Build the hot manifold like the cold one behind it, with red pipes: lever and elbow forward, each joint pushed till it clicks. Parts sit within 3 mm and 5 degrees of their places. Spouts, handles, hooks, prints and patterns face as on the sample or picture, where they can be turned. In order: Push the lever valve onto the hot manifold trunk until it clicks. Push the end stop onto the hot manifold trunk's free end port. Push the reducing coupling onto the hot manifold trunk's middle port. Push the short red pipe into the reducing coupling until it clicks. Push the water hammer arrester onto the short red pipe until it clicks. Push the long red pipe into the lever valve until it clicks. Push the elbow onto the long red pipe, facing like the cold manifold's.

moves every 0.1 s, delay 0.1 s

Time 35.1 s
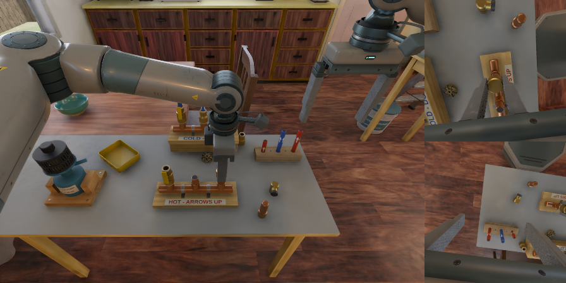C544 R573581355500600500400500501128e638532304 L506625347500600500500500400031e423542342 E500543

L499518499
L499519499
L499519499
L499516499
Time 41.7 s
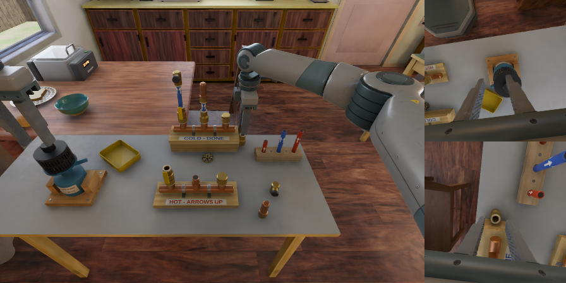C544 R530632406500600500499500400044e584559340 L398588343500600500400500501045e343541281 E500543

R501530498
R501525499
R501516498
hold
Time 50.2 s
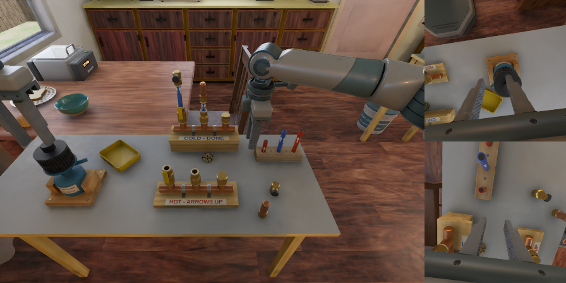C544 R537622380499600499500499400038e608554331 L398588343500600500400500501045e343541281 E500543

R535511522
R521508513
hold
hold
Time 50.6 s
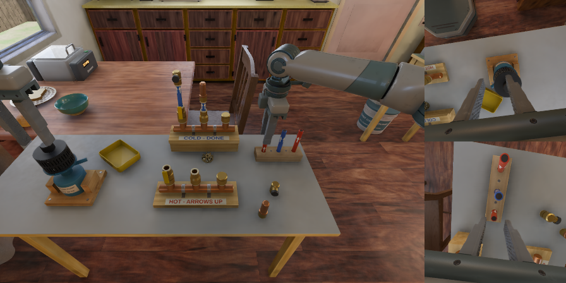C544 R547625387499600500500500400038e611554330 L398587343500600500400500501045e343541281 E500543

hold
R501499499
hold
R501500499
R501505499
R501511499
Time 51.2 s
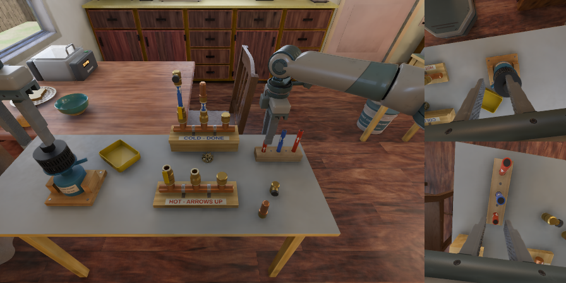C544 R548626388500600500500500400038e611555330 L398587343500600500400500501045e343541281 E500543

R501521499
R500528499
R500529499
R500524499
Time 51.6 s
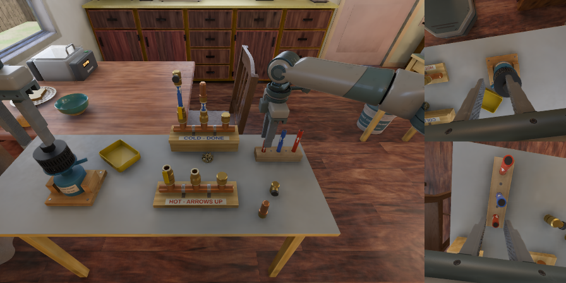C544 R548632388500600500500500400038e611559330 L398587343500600500400500501045e343541281 E500543

R501515499
hold
hold
hold
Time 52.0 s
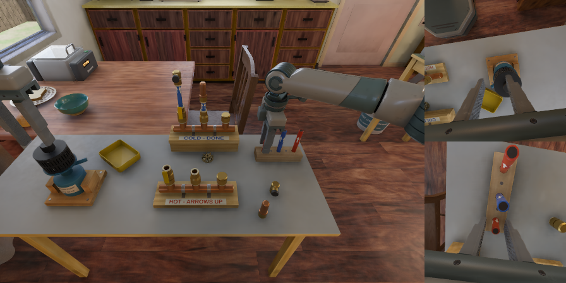C544 R548637387500600500500500400038e611561330 L398587343500600500400500501045e343541281 E500543

hold
R501499499501500500462
hold
hold
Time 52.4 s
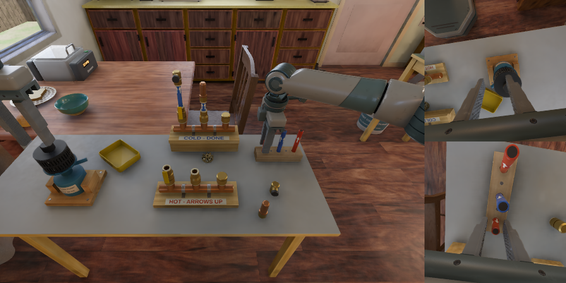C544 R548637387500600500500500400014e611561330 L398587343500600500400500501045e343541281 E500543

R501499499500500500500
R500495499
R500487499
R499476498
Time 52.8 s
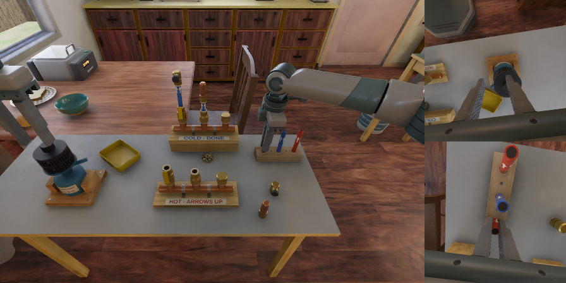C544 R548636387500600500500500400013e611561330 L398587343500600500400500501045e343541281 E500543

R498466497500501500500
R491463492500502500500e496480502 Le501499502
R478465484500505500500e492480504
R465470475500508500500
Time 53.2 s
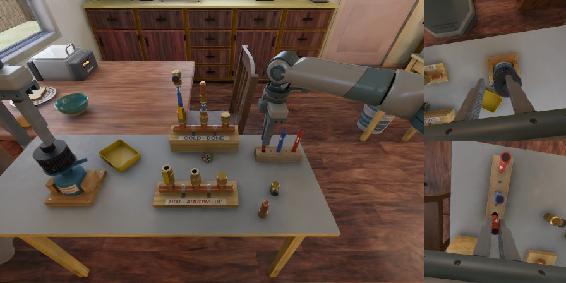C544 R545626386500600501498501400013e611555330 L398587343500600500400500501045e343541281 E500543

R454474467500511500500
R448475463500513500500
R445477461499515500500
R443477460499516500500e468487513
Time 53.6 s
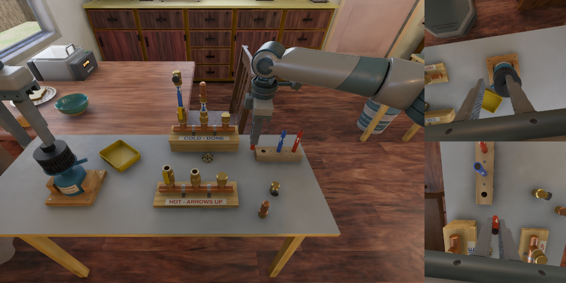C544 R528618374500600501483501402013e604551333 L398588343500600500400500501045e343541281 E500543

R443477460499517501500e465485513
R443478460500517501500e461484513
R444479459500517501500e460485512
R443480459500516500500e455485512
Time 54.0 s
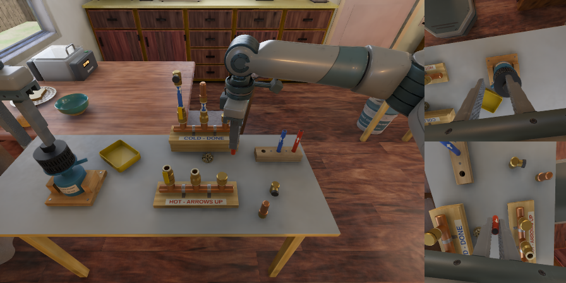C544 R512612364500600501467501406013e593546337 L398588343500600500400500500045e343541281 E500543

R443481459499515500500e452485511
R446484462499513500500
R452488466499511501500
R463495472500508501500
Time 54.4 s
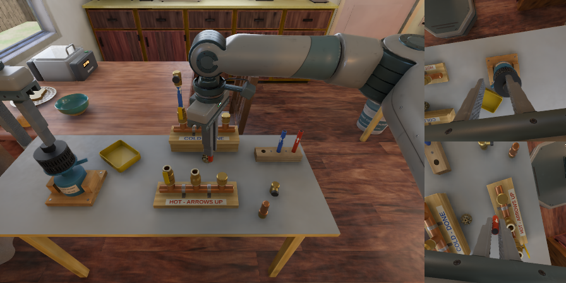C544 R495607353501600501454501411013e579541340 L398588343500600500400500501045e344541281 E500543

R474502480500505501500
R485506488
hold
hold
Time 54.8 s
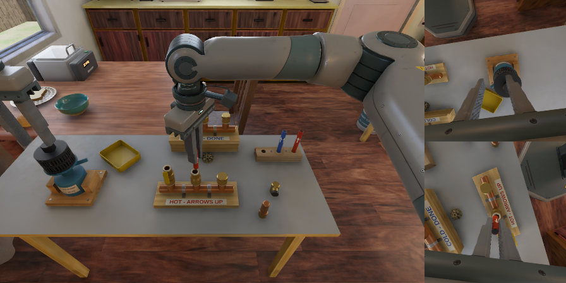C544 R488608348500600500450500414013e573542341 L398588343500600500400500501045e344541281 E500543

R500500498
R500499498500501500500
hold
hold
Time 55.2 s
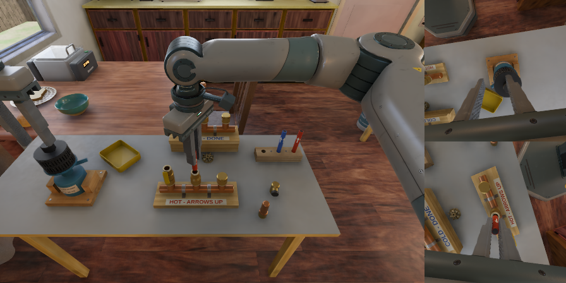C544 R488608347500600500449500414013e573542342 L398588343500600500400500501045e344541281 E500543

hold
R501503499
R501506499
R501510499
R501511499
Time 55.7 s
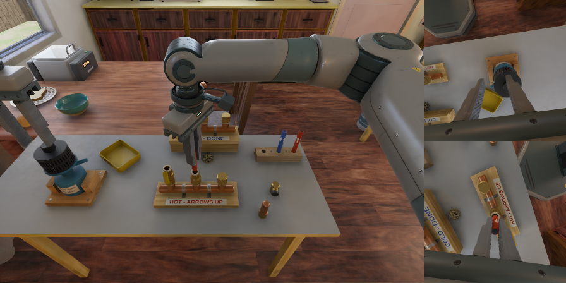C544 R488610348500600500449500414013e573543342 L398588343500600500400500501045e344541281 E500543

R501513499
R502515499
R502517499
R501518499
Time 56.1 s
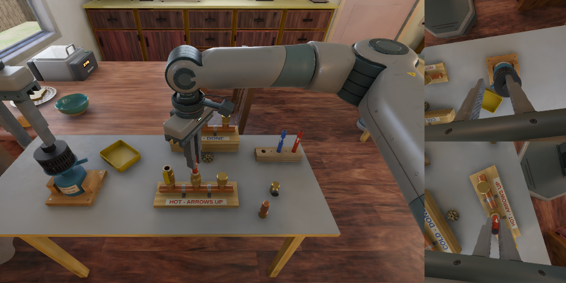C544 R488614348500600500449500414013e573546342 L398588343500600500400500501045e344541281 E500543

R501517499
R501516499
R501516499
R501518499
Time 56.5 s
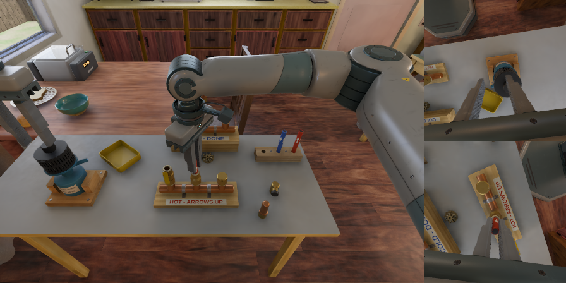C543 R488617348500600501449501414013e573548343 L398588344500600500400500501045e343541282 E500543

hold
hold
hold
hold
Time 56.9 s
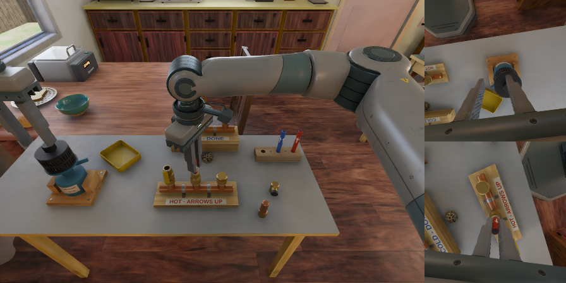C543 R488617349500600501449501414013e572548343 L398588344500600500400500501045e343541283 E500543

R501509499
R501500499
R501499499
R501498499
Re499497500
hold
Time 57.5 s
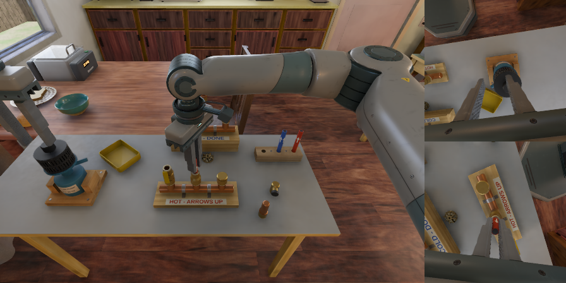C544 R488616348500600500449500414013e573547342 L398588343500600500400500501045e344541281 E500543

hold
hold
R501499499500500500527
R501500499
